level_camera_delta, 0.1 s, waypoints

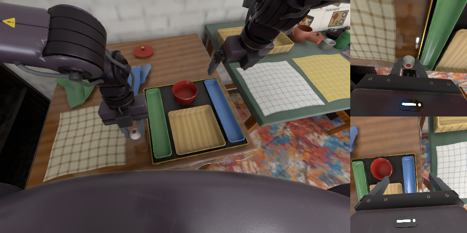R 171 308 356, -7 94 33, 98 1 20, 110. L -124 394 171, 5 97 -24, 98 0 20, 35. Base. Head 0 60. Camera 1169, 0 87 50, 100 0 0

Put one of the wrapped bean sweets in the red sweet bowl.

R500500501501500500500 L532486541500500500498 E503499
